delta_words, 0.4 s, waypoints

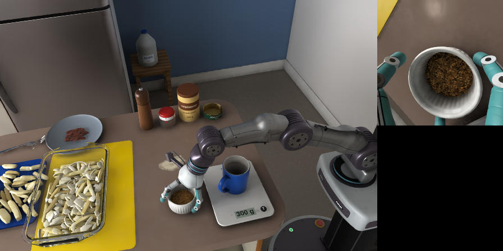R -67 824 594, -40 91 -9, 84 40 37, 97, tips 0 -56 124, 47 27 124, -48 27 124. Camera 856, -3 67 74, 100 5 0

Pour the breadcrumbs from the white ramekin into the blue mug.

R right 0 tipaway 0 open 8t500497500i503502499m496502499
